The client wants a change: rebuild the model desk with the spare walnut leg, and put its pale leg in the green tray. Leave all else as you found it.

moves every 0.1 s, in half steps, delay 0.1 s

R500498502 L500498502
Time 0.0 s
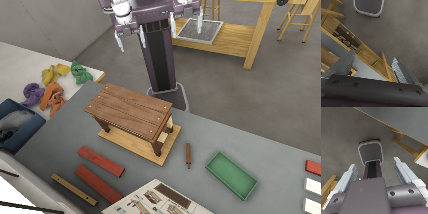C553 R451616428500600500401500489094e439497459 L515601422500600501599500511094e517495470

B501503497
B504509489
B508518478
B512528466
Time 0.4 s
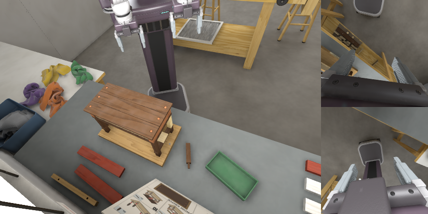C553 R451616428500600500400500491094e440497459 L514601420500600501600499509094e518495469

B515537456
B519544447
B522550440
R500500500 L500500500 B525555433
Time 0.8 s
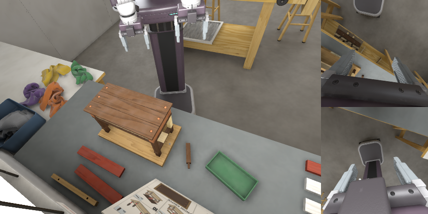C553 R457616426500600500400500505094e449497459 L519601409500600501600500495094e527495458

B527558428
B528561425
B528562424
B529562423
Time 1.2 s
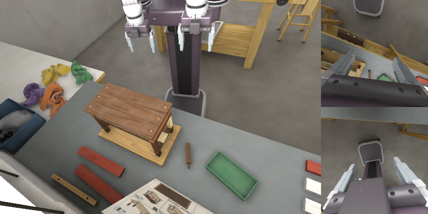C553 R464616420500600500404500527094e463497454 L521601391501600501596500473094e540495438

B528560426
B526557431
B524552436
B521546443
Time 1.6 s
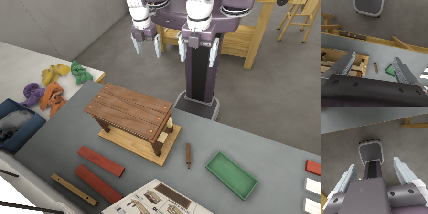C553 R471616413500600500412500547094e477497447 L520601372501600501588500453094e548495414

B517540451
B514532461
B510524471
B506514482
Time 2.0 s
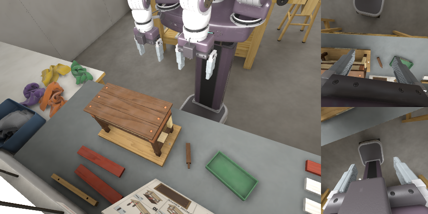C553 R474616408500600500419499559094e485497441 L516601360501600501581500441094e550495397

hold
hold
hold
hold
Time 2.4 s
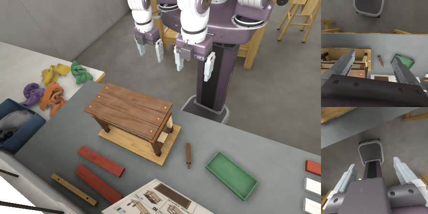C553 R473616408500600500421500561094e486497439 L515601360501600501579500439094e550495393

hold
R504500496500498500500 L504500498500502500460
R501504488496490500500 L500504496494506504460
R498512476492480501500 L495510492487512509466
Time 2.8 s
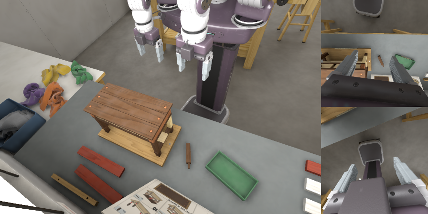C553 R474616407500600500420500559094e486497439 L515601359500600500579500438064e550495393

R499522456486466503500 L491518483477524514500
R497530440480454506500 L488524473467534519500
R497532438477450510500 L486528469464540521500
R498528444475452516500 L486528469464540523500
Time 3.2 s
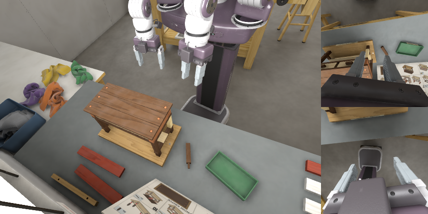C553 R473622397499599489406503535094e485501433 L513606354487598483565495425045e551496394

R497518462477462518500 L488524475472534522500
R496510478481472517500 L493518483481528519500
R497508484483476517500e511518513 L493516487487524517500e486504455
R499510484482474521500e513518507 L491520483492528521500e492514446
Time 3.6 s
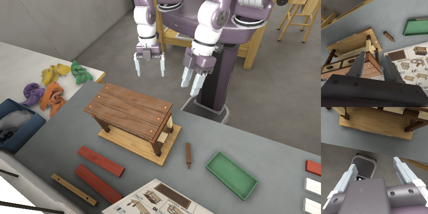C553 R472626389491596473401493509094e485505430 L510612349468590471547489412045e549497390

R495508488476472532500 L488526477492538529500e502534426
R493508490473470542500 L488534477495544537500e513552407
R495506490474470548500e511516487 L488538477497546538500e520568392
R495504488476472550500 L488542477501548538500
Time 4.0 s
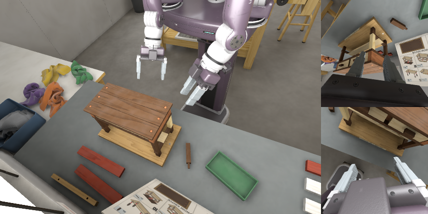C553 R470628386476586454406468491094e488510429 L507618345442579481522493403045e549504374

R493502487476474550500 L488548479505548538500
R491500483476474550500 L490554479507548538500
R492498475476474550500e517568455 L490558477511550537500
R492498471478476552500 L492560477513548535500
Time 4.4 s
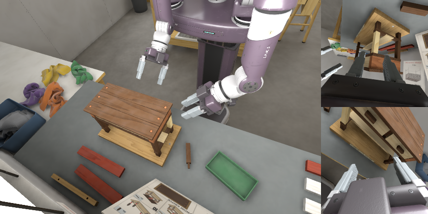C553 R469628382459563434427434482094e493520423 L504629339420559510487499401045e554524352

R491496467476478552500 L494558478511546533500
R491494463476478552500 L497550482508538529500
R491494461476480552500 L497536490508526521500
R491492461476484552500 L498518496503512512500
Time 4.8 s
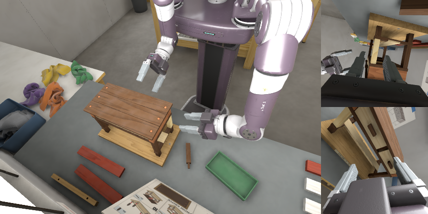C553 R467627374453534419461409485094e495537415 L503640335417538541457501410045e557553340

R493492464478488550500 L498506500500504506500
R494494470481492544500
R496496480486494531500
R497498490491496517500
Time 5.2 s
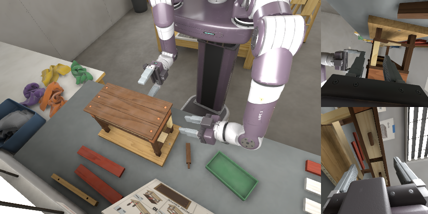C553 R466626366453505412495400497094e493554411 L503642334417534544453500412045e558561339

R498498498494498506500
hold
R500498502
hold
hold
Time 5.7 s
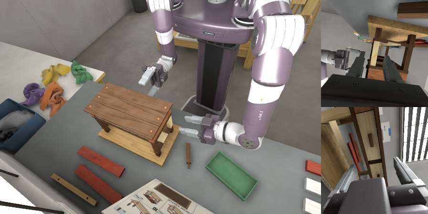C553 R465626365454500411500400500094e492558410 L503642334417534544454500411045e558561339

hold
R498498504 L498496504
hold
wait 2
R492498497
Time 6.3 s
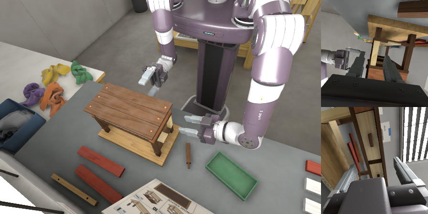C553 R465626366454500411500400500094e492558410 L502642334417534544454500411045e558561339

R483498487
R472498472
R465500461502502500500
R464500455
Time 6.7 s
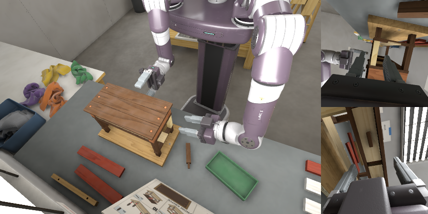C553 R461626361454500411500400500094e489557410 L502642334417534544454500411045e558561339

R468498452
R472496452
R477498456 L500496504
R481498463
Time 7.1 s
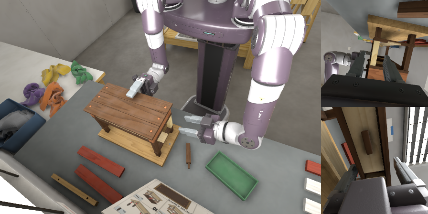C553 R454626350453500412500400500094e484557408 L502642334417534544454500411045e558561339

R484498473
R489498483
R495498492500498500460
R498498498500498500460
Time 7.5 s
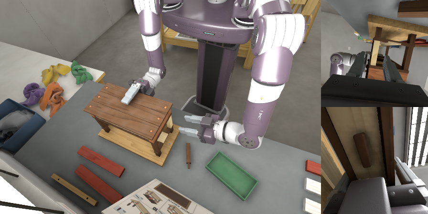C553 R451626344453500412500400499091e482558407 L502642334417534544454500411045e558561339

R500496502500500500460
R500496502500500500460
R500496502500500500460
R500496504500500500460
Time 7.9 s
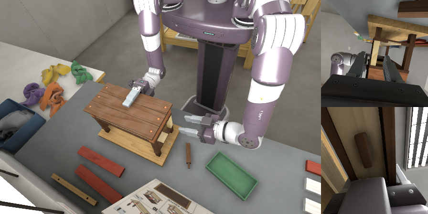C553 R451626344454500411500400499065e482558407 L502642334417534544454500411045e558561339

R500496504
hold
hold
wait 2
R500492502
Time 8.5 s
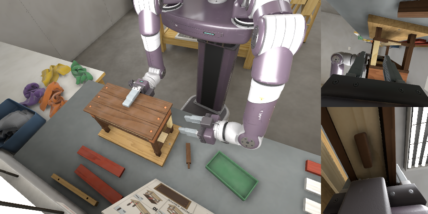C553 R451626344453500411500400499065e482558407 L502642334417534544454500411045e558561339

R500488502
R500480502498500500500
R500470504
R500464504 L500498504
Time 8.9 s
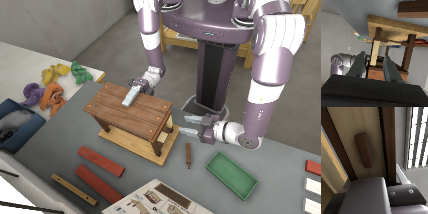C553 R451624344453501411500400499065e482556408 L502642334417534544454500411045e558561339

R498466504
R488466507 L494498506
R479468512 L487498509
R465468519 L475498514500500498500
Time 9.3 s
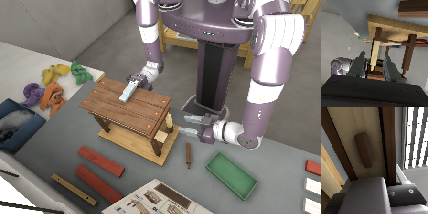C553 R450618344454501411500400499065e482551409 L502642335417534544454500411045e557561339

R458470523 L465496519
R456472525 L462496521
R460474525 L464498521
R471480518498502502500 L469498518
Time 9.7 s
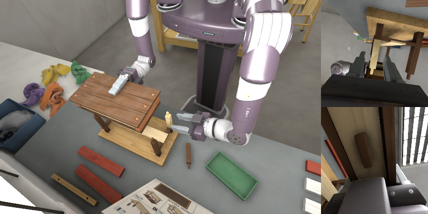C553 R441613349454501411500400499065e475545413 L494642338417534544453501411045e552560341

R481484512 L475496516
L483496511
L489498509
hold
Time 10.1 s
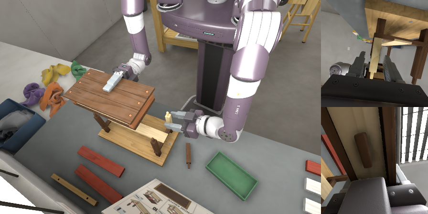C553 R437611351453501412500400499065e472543415 L489642340417534544453501411045e548559342

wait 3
R500494504
L502496504
hold
hold
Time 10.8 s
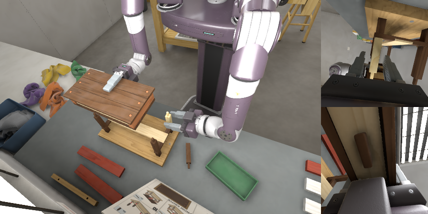C553 R437611351453501412500400499065e472543415 L489641341417534544454501411045e547559342

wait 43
L500498502
L500498502500500500460
L500498502500500500460
L500498502498500500466
hold
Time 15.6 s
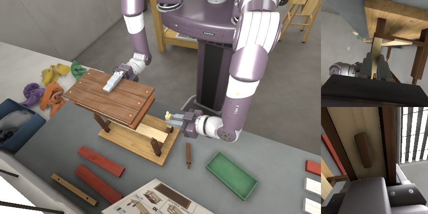C553 R437611351453501412500400499065e472543415 L489642340417534544454501411017e547559342

L502496504500500500500
L502494502
L500490502
L500484502
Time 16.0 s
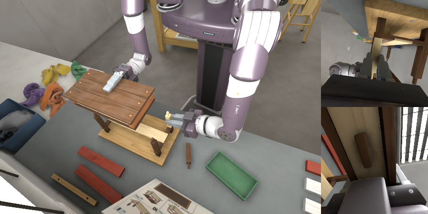C553 R437611351453501412500400499065e472543415 L489641340417535544454501411017e547559342

L502478504
L504478500496498498500
L508484495490496497500
L517498485475492492500
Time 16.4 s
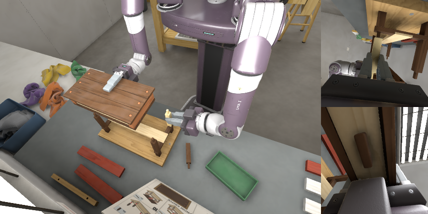C553 R437611351453501412500400499065e472543415 L489637340417536542455499411017e548555343

L524512472463486487500
L531522463452482482500
L537526459448482478500
L541528457446482474500
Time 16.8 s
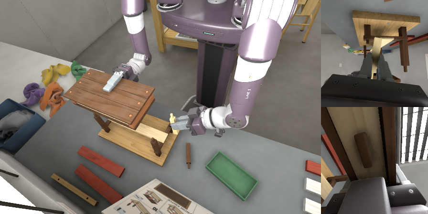C553 R437611351453501412500400499065e472543415 L495641333418554520463477410017e550546344

L545528454448484470500
L552524452453488462500
L560520449456490455500
L568516445464494451500
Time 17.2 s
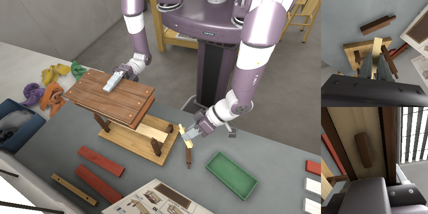C553 R437611351453501412500400499065e472543415 L505647322433574489462454419017e551539347

L576514440470496446500
L580512440477498442500
L580510442483500439500
L576510442491502438500
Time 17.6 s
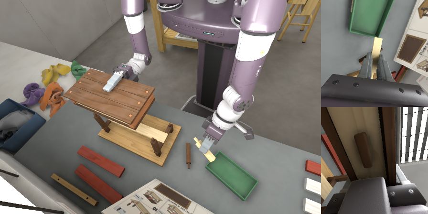C553 R437611351453501412500400499065e472543415 L522651310467590472445457428017e550535350

L572510440497504436500
L568510443501504438500
L561508453508504445500
L543502465507504459500
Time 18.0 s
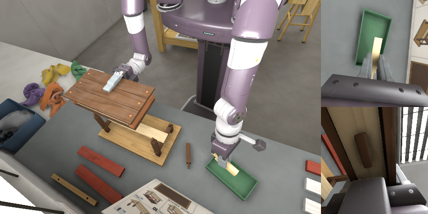C553 R437612351453501412500400499065e472543415 L537654298508596473429486431017e546537347

L527500480504504474500
L513498491501502486500
hold
hold
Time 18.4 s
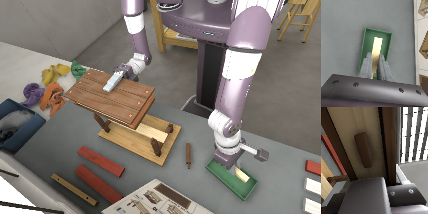C553 R438611351453501412500400499065e472543415 L542654293523594476427501432017e544543346

hold
L500498502
hold
L500498502
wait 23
L502504502
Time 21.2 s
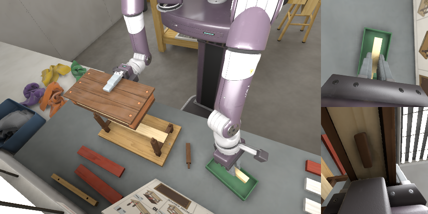C553 R437611351453501412500400499065e472543415 L542654293523594476427501432017e544544346

L502512502498498500500
L500522504
L500530504498498500500
L500532504
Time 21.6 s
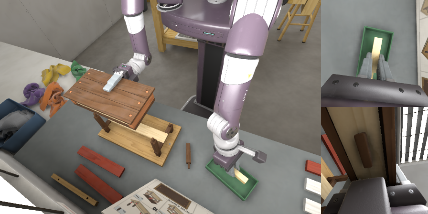C553 R437611351453501412500400499065e472543415 L542658293524594475427500431017e544547345

L500530504498498502500
L500522504
L502516504
L500510502
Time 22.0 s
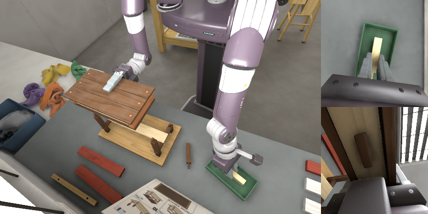C553 R437611351453501412500400499065e472543415 L542665293523594475428499430017e543552344

L500504502500500500523
L500500504
hold
hold
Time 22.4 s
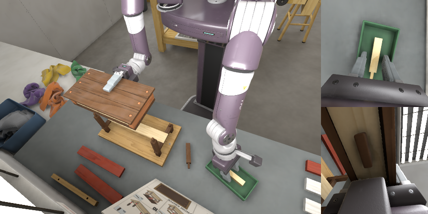C553 R437611351453501412500400499065e472543415 L542666293523594475428499430040e543554344

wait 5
L502496506
hold
hold
L500498502
hold
